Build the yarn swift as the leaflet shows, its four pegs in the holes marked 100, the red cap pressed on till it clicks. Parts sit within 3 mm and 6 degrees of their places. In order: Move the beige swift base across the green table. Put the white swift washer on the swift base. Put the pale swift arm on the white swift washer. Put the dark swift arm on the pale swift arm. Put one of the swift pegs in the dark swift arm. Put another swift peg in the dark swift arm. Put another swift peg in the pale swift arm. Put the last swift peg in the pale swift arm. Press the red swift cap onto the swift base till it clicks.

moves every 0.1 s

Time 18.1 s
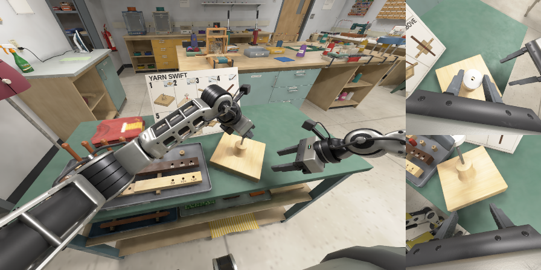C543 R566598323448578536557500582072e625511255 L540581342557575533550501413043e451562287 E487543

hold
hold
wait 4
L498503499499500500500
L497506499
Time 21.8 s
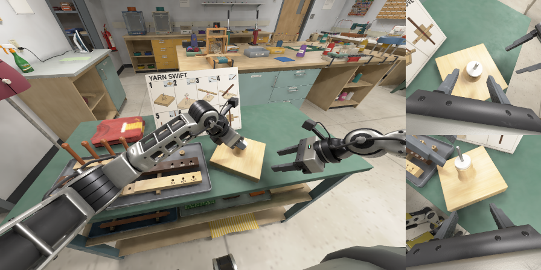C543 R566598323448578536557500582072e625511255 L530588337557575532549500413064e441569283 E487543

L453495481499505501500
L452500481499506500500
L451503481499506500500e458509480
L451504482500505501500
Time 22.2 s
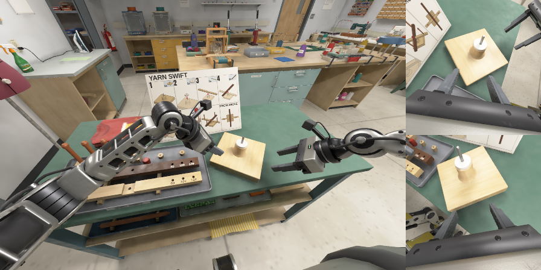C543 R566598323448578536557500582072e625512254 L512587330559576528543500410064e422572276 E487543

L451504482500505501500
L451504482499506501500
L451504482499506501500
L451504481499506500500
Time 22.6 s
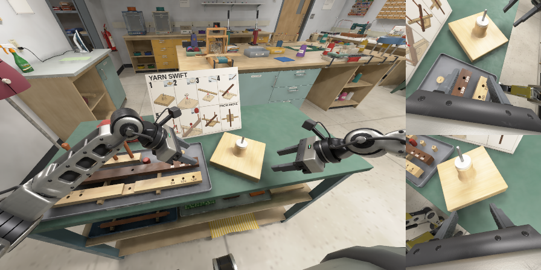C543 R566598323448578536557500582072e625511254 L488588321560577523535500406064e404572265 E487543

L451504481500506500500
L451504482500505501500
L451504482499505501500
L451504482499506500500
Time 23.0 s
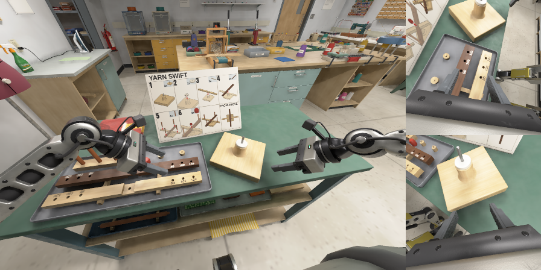C543 R566598323448578536557500582072e625511254 L467590313561577518528500404064e390569251 E487543

L452505482500506500500
L452506482500505501500
L452508482499505501500
L457510484499504501500
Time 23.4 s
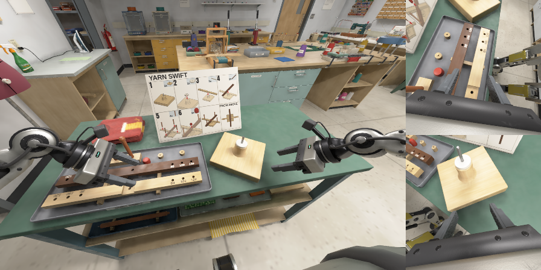C543 R566598323448578536557500582072e625511254 L446592306562578513520500402064e380562235 E487543

L465512487500503500500
L476511491500502500500
L487509496
L495506499
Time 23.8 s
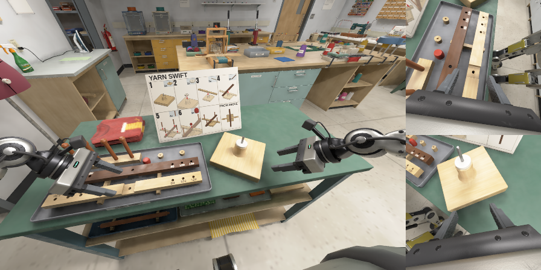C543 R566598323448578536557500582072e625511254 L435597302562578511517500401064e377559228 E487543

hold
hold
hold
hold
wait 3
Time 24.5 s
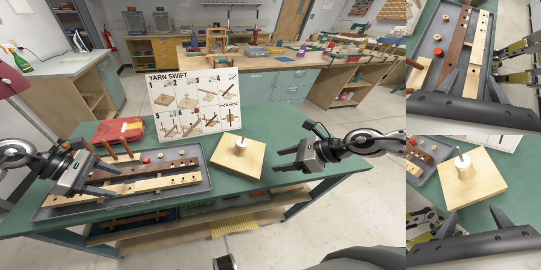C543 R566598323448578536557500582072e625511254 L435598302562578511517500401064e377559228 E487543

L499511498500500500490
L498521497
L498524497
L499521499
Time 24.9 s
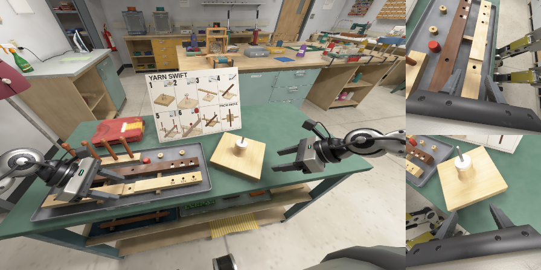C543 R566598323448578536557500582072e625511254 L434604301562578511517500401054e378561226 E487543

L500515500
L500509500
L500505500
hold
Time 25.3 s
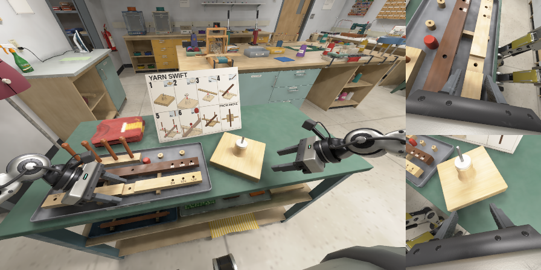C543 R566598323448578536557500582072e625511254 L434609301562578511517500401054e378562226 E487543

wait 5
L500500500500500500460
L500500500500500500460
L500500500500500500460
L500500500500500500490
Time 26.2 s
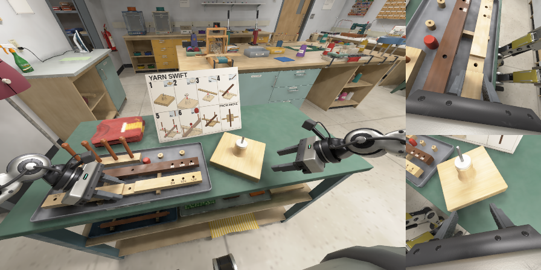C543 R566598323448578536557500582072e625511254 L434609301562578511517500401036e378562226 E487543

L500494500500500500490
L501484500500499500490
L510475504500497500500
L525473509500495500500
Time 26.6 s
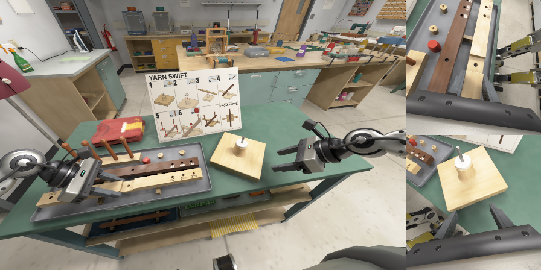C543 R566598323448578536557500582072e625511254 L435605301561578511518500402036e378561227 E487543

L538476513500492499500
L545480515501489499500
L548484517501487499500
L550486517500486499500
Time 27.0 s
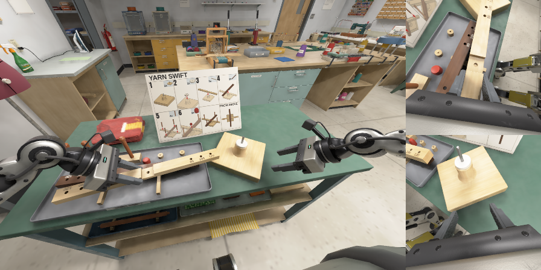C543 R566598323448578536557500582072e625511255 L454595308558578522535500406036e382566237 E487543

L550488517500486499500e526520536
L549488517500486499500e531520537
L549488517500486499500
L549488517501486499500
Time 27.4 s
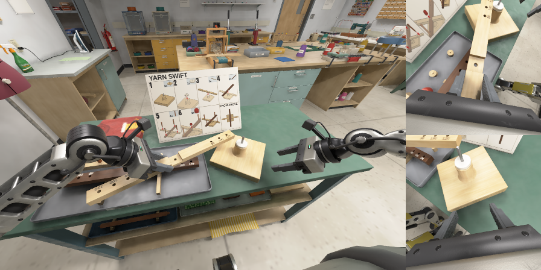C543 R566598323448578536557500582072e625511254 L476590315552578534554500416036e395574254 E487543

L549489517501486499500
L548489517500486499500
L548489517500486499500
L548489516501486499500
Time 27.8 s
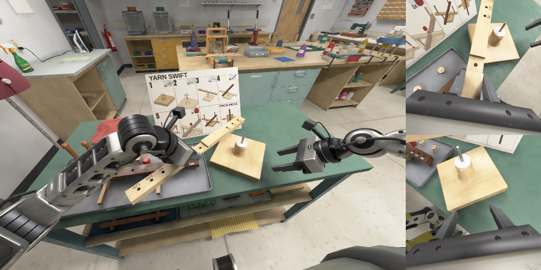C543 R566598323448578536557500582072e625511254 L494586322545578543569500428036e415576270 E487543

L549489516501486500500
L549489516500487500500
L549491516500487499500e552484522
L548493516500486499500e545472523
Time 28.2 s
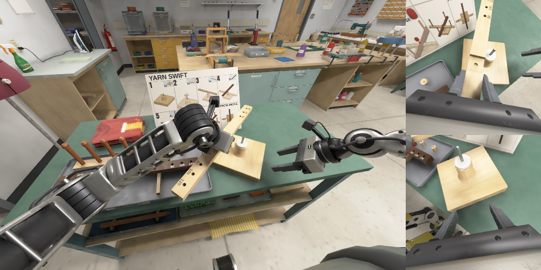C543 R566598323448578536557500582072e625511254 L518581329534578553584500446036e439572281 E487543

L544497515501488499500e537466521
L537501512501493499500e529469515
L526505509500497499500e519478509
L514506505e510485506
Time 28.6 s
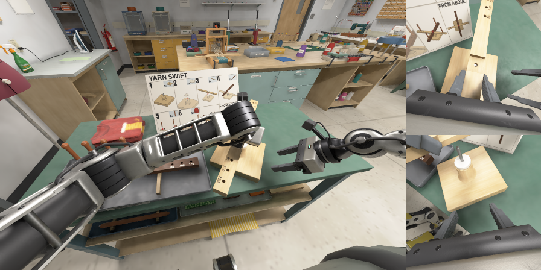C543 R566598323448578536557500582072e625511255 L534582335527578557591500457036e452559288 E487543

L505505502500500500500
hold
hold
hold
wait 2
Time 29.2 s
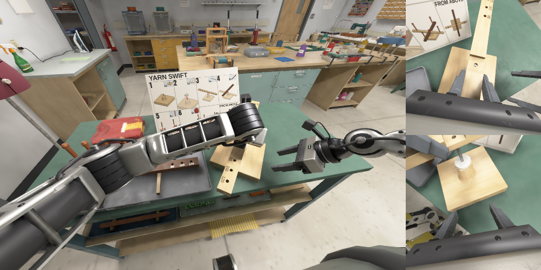C543 R566598323448578536557500582072e625511254 L536583335527578557590500457036e453557288 E487543

hold
hold
L500504501e499498501
L500508501e498498501
L500511501e497498501
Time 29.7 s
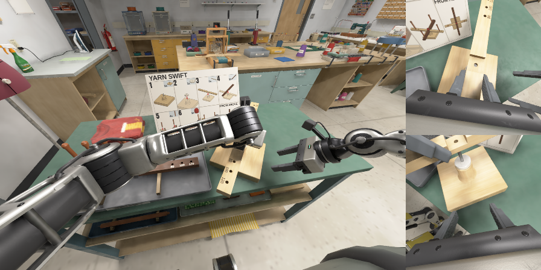C543 R566598323448578536557500582072e625511254 L536585335527578557591500458036e452557289 E487543

L500512500500500499500e497499501
L499517500
L500518501
L500514501
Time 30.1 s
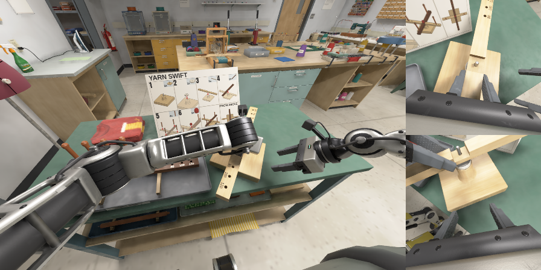C543 R566598323448578536557500582072e625511255 L536592335527578557590500457036e451558288 E487543

L500509501
hold
hold
hold
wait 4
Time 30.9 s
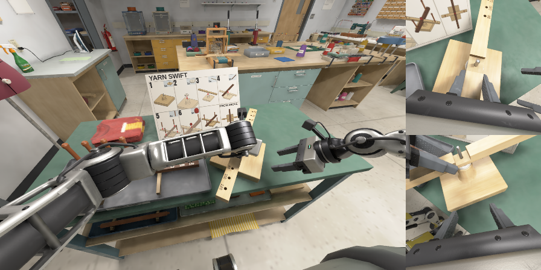C543 R566598323448578536557500582072e625511255 L536594335527578557590500457036e451559288 E487543

R500500500500500500473 L500500501500499500518
hold
hold
hold
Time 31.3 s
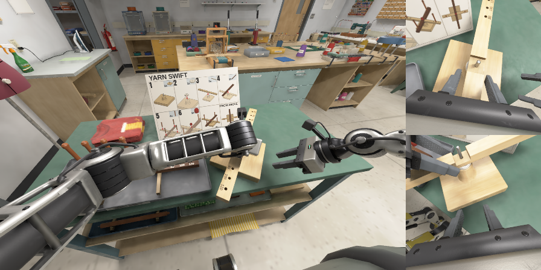C543 R566598323448578536557500582045e625511254 L536594336527578557591500458054e452559288 E487543

R499496500 L498495495
R498488500 L494485488
R491478499500498500500 L485474484
R479470499500495500500 L474467483500498500500
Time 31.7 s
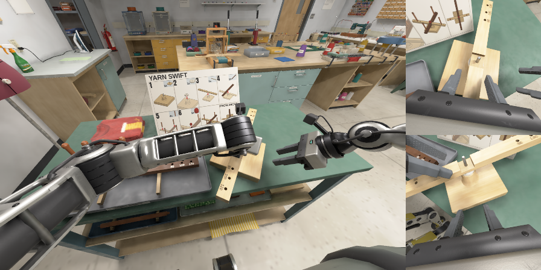C543 R564593322448578535556500583045e624509253 L533587331527578557591500458054e448558289 E487543

R466471499500493500500 L464466486500496500500
R456480499500491500500 L456469493500495501500
R457489499500491500500 L458477498500495501500
R469496499500494500500 L469486502
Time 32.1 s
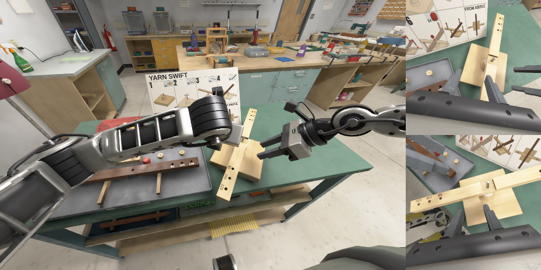C543 R546583322444578528545500589045e624511259 L515574328523577559593500464054e435554289 E487543

R478499499500496500500 L478492503500498500500
R481499499500496500500 L481494503500497500500
R482500500500496501500 L482494503
R483500500500496501500e499574504 L482494503500498500500
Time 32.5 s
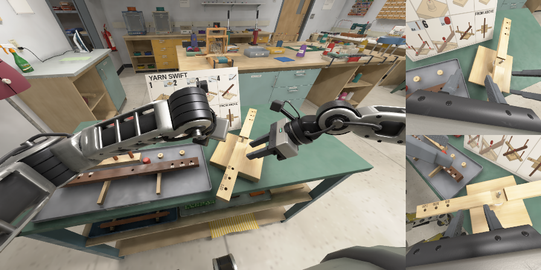C543 R539583322443578525540500592045e625527264 L507571329521577560594500467054e428553288 E487543

R478501500500496500500e488589509 L476492505500497500500
R468501500500495500500e475577522 L467491507500497500500
R460501500500493500500 L461489508501496500500
R455502499500491500500 L455488509501495500500
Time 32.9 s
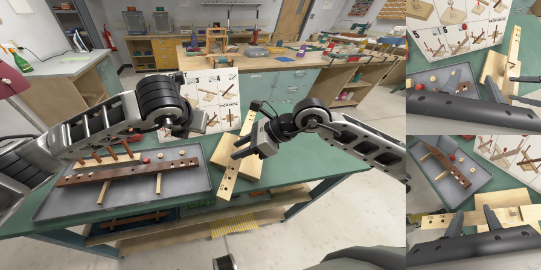C543 R524584322440578519532500595045e617559272 L492567332518577562596500472054e418552285 E487543

R450502498500490500500 L450487510500495500500
R447502498500489500500 L447486511500495500500
R447502498500489500500 L446486511500495500500
R448502498500490500500 L446486511500494501500
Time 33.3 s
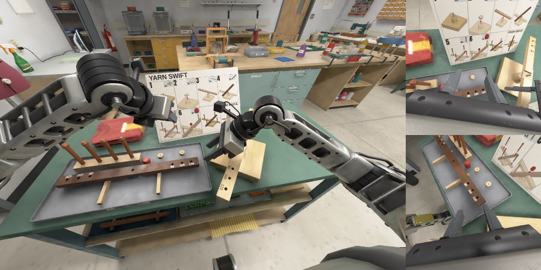C543 R501585321438578509516501599045e597572288 L469561337513577563598500480054e403549278 E487543

R448502498501490500500 L446486511501494501500
R448502498501490500500 L446486511501494500500
R448503498500490500500 L446486511500495500500
R448504498500490500500 L446486510500495500500
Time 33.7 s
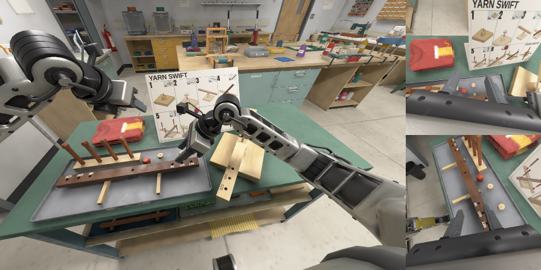C543 R478586320438578500500500600045e576575299 L445555342508576564599500488054e391546268 E487543

R448506499500490501500 L446487510501494500500
R449510499500490501500 L445489511501494500500
R452515499500490501500 L446491511500495500500
R460519499500493501500 L452496509500496500500
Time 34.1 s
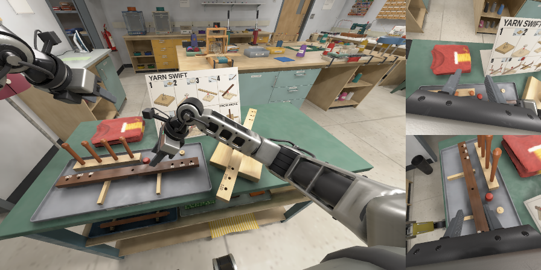C543 R456591320438578490485500599045e556574303 L422550346503576565600500496054e384543260 E487543

R470520500500496500500 L460500507
R482517500e484506495 L474504505
R491511501 L487505503500499500500
R497506500500500501500 L496504501
